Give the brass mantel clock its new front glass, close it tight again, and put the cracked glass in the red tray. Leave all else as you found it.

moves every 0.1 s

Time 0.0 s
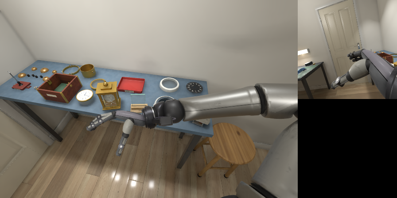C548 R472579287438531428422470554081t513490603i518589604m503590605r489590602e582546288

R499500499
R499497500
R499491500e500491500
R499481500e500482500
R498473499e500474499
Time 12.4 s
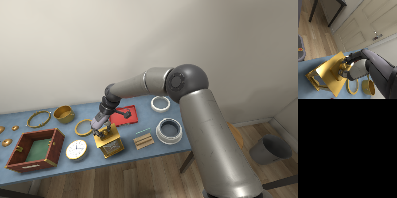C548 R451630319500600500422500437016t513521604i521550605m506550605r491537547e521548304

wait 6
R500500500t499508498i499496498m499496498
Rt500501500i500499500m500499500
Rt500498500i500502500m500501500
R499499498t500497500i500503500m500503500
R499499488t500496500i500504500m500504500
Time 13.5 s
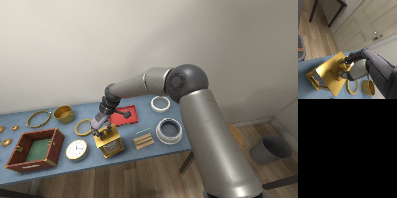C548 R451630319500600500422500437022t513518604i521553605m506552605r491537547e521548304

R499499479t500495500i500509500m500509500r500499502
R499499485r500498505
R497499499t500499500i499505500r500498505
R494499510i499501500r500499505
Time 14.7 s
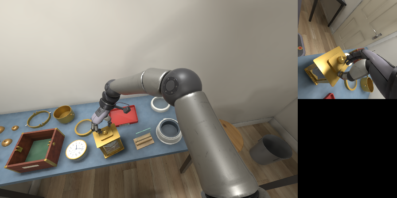C548 R451630325500600500422500437031t512517605i520561606m505561606r491534555e519551305

R510499491
R511500483
R514500481
R517499483i501496499
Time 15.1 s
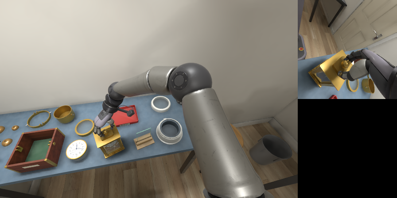C548 R455630321500600500422500437033t513517605i520563606m505563606r491534555e523547304

R516499486i501495499
R507500487i500498500m501496499
R495500487i499500500m501494498
R484500486i500501500
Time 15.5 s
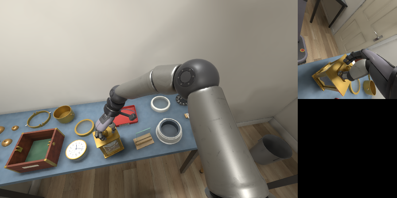C548 R456630316500600500422500437030t513517605i520560605m506560605r491534555e525544304

R479500488i500501500m500499500
R483499497
R490499507
R493499512m500501500
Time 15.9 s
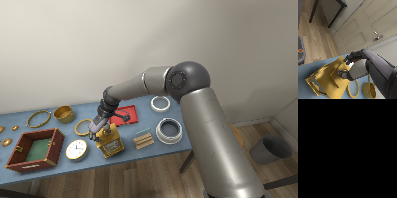C548 R451630316501600500422500437031t516517605i520561605m505560605r491534555e521545303

R491500514
R486500512t495502499
R484500510t493504499
R492500511t494507499
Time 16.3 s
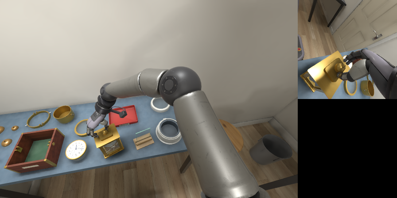C548 R447630320500600500422500437032t512516605i520561605m506561605r491534555e517549303

R504500513t497507499
R514500516t501502500
R518499514t502499500
R514499503
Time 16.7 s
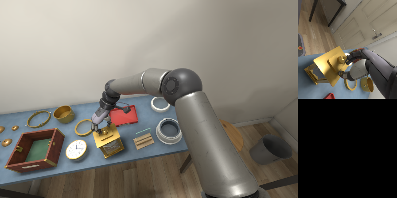C548 R451630325500600500422500437029t512519604i520561605m506561605r491534555e519551305

R510499491
R510499483
R513499480i501497500
R517499483i501495499
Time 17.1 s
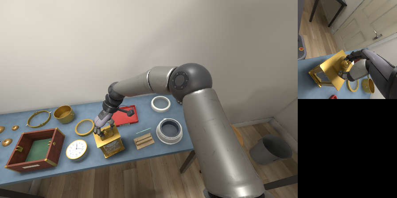C548 R455630321500600500422500437032t512518604i520563606m505563606r491534555e523547305

R516500486m500499500
R507500487i500499500m500495499
R495500487m500494499
R484499486m500495499
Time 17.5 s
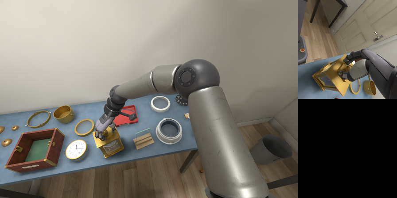C548 R456630316500600500422500437029t512518604i520560605m505560605r491534555e525545304

R479499488m500499500
R483499497m500501500
R489500507
R492500512
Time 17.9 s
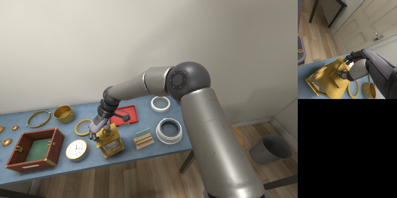C548 R451630316501600500422500437030t516517604i520560605m505560605r491534555e521546304

R491500514
R486500512t495501500
R484500510t494504500
R492500511t494506500
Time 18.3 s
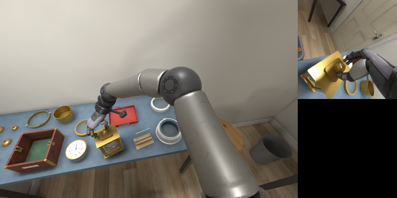C548 R447630320501600500422500437032t512515605i520560605m505561605r491534555e518549303

R504499513t497507499
R514499516t500502500
R517499514t502500500
R514500503t502499500
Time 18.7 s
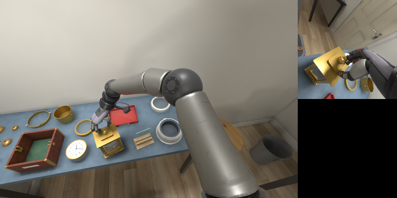C548 R451630325500600500422500437029t512519605i520561605m505561605r491534555e519551305

R510500492e508489498
R510500483
R514499481
R518499483i500496499
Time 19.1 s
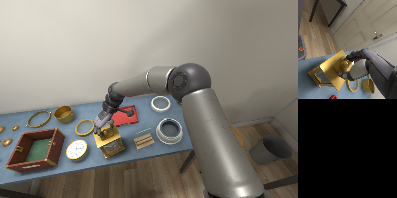C548 R455630321500600500422500437032t512518604i520562606m505563606r491534555e523547304

R517499487i500496499
R507500487
R495500487i500500501m500494499
R484500486m500495499
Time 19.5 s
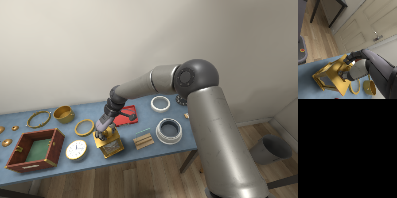C548 R456630316500600500422500437029t512519604i520560605m505560605r491534555e525544304

R479500488i500501500m500499500
R483499497
R489499506
R492499512m500501500
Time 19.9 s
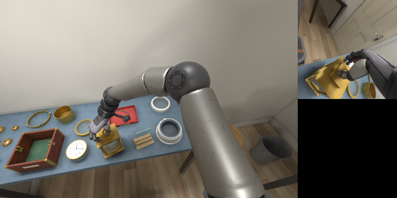C548 R451630316501600500422500437030t516518605i520561605m505560605r491534555e521545303

R491500514
R486500513t495500500
R486500509t493502500
R498500504t493506499
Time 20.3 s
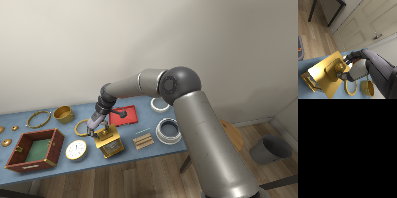C548 R447630320500600500422500437034t512514605i520561605m505561605r491534555e517549303

R514499498t496507499
R518499497t498505499
Rt501503500
Rt502500500
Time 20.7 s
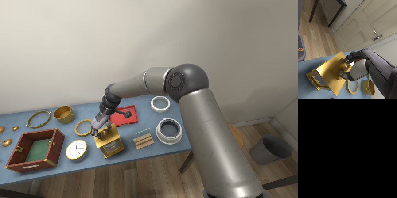C548 R452630320500600500422500437028t509520604i520561605m505561605r491534555e521547304

Rt503498500
hold
hold
hold
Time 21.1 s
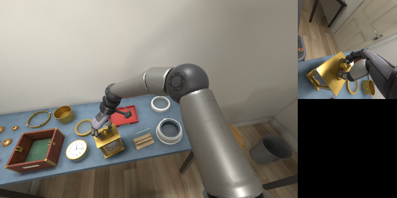C548 R452630320500600500422500437030t512518604i520561605m505561605r491534555e521547304

R499499488
R497498479
R496497485
R495498499
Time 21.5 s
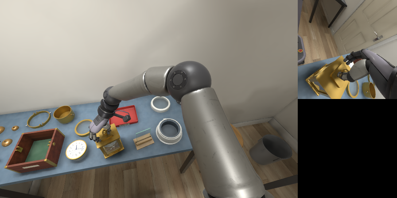C548 R451630315500600500422500437033t512515604i520561605m505561605r491534555e521545303

R493499509t500504500
R490500512
R486499512t497505500
R484500510t495507500
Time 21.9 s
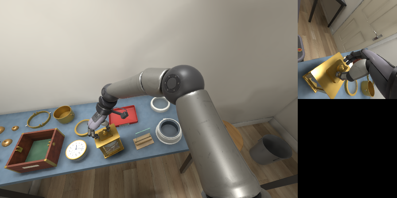C548 R448630319500600500422500437035t515513605i520561605m505561605r491534555e518548303

R491500512t495509499
R503500514t497509499
R513499516t499503499
R517499514t501498500
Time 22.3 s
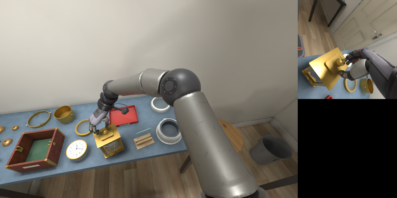C548 R449630324500600500422500437027t511521604i520561605m505561605r491534555e518551304

R514499503
R510499492
R510499483
R513499480i501497500
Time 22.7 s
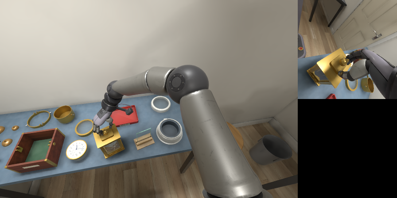C548 R454630322500600500422500437031t512519604i520564605m505561605r491534555e522548304

R517499483
R516499486i500495500
R507500487i500499500m500496499
R495500486m500494499
